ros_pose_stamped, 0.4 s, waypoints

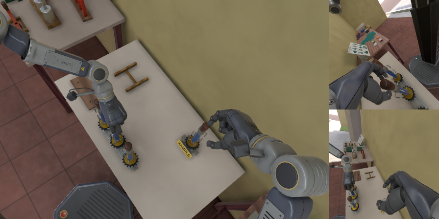R 475 -211 1391, -21 37 -90, 87 49 0, 24, tips 15 20 124, 15 74 125, 7 43 74, -10 40 66, -22 39 60. L 410 97 1057, 0 0 -100, 41 91 0, 37, tips 15 -20 124, 24 -73 125, 6 -72 125, -10 -40 65, -22 -40 58. Base. Camera 232 -172 1946, 37 15 -92, 59 -80 10
right_pose: {position: {x: 0.4754, y: -0.2115, z: 1.3915}, orientation: {x: -0.492, y: -0.842, z: -0.112, w: 0.190}}
right_gripper: {position: 0.0235}
right_thumb: {thumb_x: 0.0146, thumb_y: 0.0199, thumb_z: 0.1242}
right_index: {index_x: 0.0152, index_y: 0.0739, index_z: 0.1251}
right_middle: {middle_x: 0.0066, middle_y: 0.0430, middle_z: 0.0736}
right_ring: {ring_x: -0.0098, ring_y: 0.0401, ring_z: 0.0657}
right_little: {little_x: -0.0217, little_y: 0.0394, little_z: 0.0596}
left_pose: {position: {x: 0.4095, y: 0.0966, z: 1.0575}, orientation: {x: -0.210, y: -0.978, z: -0.002, w: 0.002}}
left_gripper: {position: 0.0372}
left_thumb: {thumb_x: 0.0153, thumb_y: -0.0204, thumb_z: 0.1244}
left_index: {index_x: 0.0236, index_y: -0.0728, index_z: 0.1254}
left_middle: {middle_x: 0.0058, middle_y: -0.0724, middle_z: 0.1255}
left_ring: {ring_x: -0.0100, ring_y: -0.0401, ring_z: 0.0653}
left_little: {little_x: -0.0220, little_y: -0.0399, little_z: 0.0579}
base: {forward: 0.0000, left: 0.0000, turn_left: 0.000}

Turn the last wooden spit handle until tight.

right_pose: {position: {x: 0.4758, y: -0.2119, z: 1.3913}, orientation: {x: -0.493, y: -0.842, z: -0.111, w: 0.189}}
right_gripper: {position: 0.0237}
right_thumb: {thumb_x: 0.0148, thumb_y: 0.0199, thumb_z: 0.1242}
right_index: {index_x: 0.0151, index_y: 0.0729, index_z: 0.1251}
right_middle: {middle_x: 0.0062, middle_y: 0.0435, middle_z: 0.0734}
right_ring: {ring_x: -0.0098, ring_y: 0.0401, ring_z: 0.0656}
right_little: {little_x: -0.0212, little_y: 0.0393, little_z: 0.0589}
left_pose: {position: {x: 0.4098, y: 0.0967, z: 1.0584}, orientation: {x: 0.183, y: -0.983, z: 0.000, w: 0.000}}
left_gripper: {position: 0.0377}
left_thumb: {thumb_x: 0.0154, thumb_y: -0.0203, thumb_z: 0.1245}
left_index: {index_x: 0.0237, index_y: -0.0728, index_z: 0.1254}
left_middle: {middle_x: 0.0058, middle_y: -0.0715, middle_z: 0.1255}
left_ring: {ring_x: -0.0100, ring_y: -0.0400, ring_z: 0.0654}
left_little: {little_x: -0.0211, little_y: -0.0393, little_z: 0.0591}
base: {forward: 0.0000, left: -0.0002, turn_left: 0.000}
